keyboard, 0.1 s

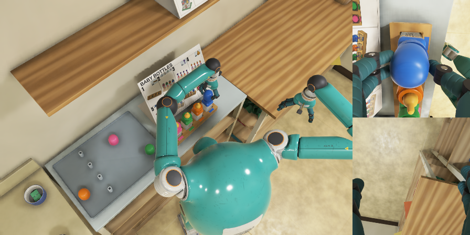R 573 1171 692, 0 100 1, -88 0 48, 126, tips 0 -75 146, 12 74 147, -12 74 147. L 192 1297 877, 3 100 -2, 70 -3 -72, 42, tips 0 29 144, 12 -30 146, -12 -31 146. Base. Camera 1453, 1 87 49, 100 -2 0

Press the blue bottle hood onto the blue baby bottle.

L> f1 x14
